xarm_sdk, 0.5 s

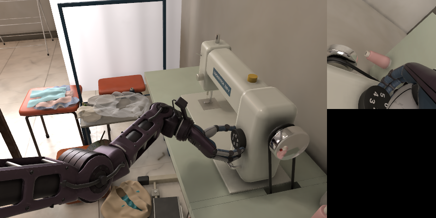R 635 -389 881, 70 -71 0, -64 -64 -43, 46, tips 13 10 105, 18 69 106, 3 69 105, -10 62 102, -23 64 92. Camera 120 -505 1337, 68 44 -59, 54 -84 -1
arm.set_servo_cartesian([635.4, -388.5, 881.5, -89.4, -64.3, -135.7])
arm.set_gripper_position(487)
arm.move_thumb(12.6, 10.2, 104.6)
arm.move_index(18.4, 68.8, 105.6)
arm.move_middle(3.3, 69.1, 105.5)
arm.move_ring(-10.4, 61.7, 101.7)
arm.move_little(-22.8, 64.5, 92.1)

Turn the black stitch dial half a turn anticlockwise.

arm.set_servo_cartesian([636.0, -386.9, 879.6, -90.0, -72.8, -135.2])
arm.set_gripper_position(333)
arm.move_thumb(12.0, 43.6, 94.8)
arm.move_index(16.9, 49.7, 102.4)
arm.move_middle(3.4, 57.9, 103.2)
arm.move_ring(-10.7, 60.6, 102.0)
arm.move_little(-22.8, 64.4, 92.1)
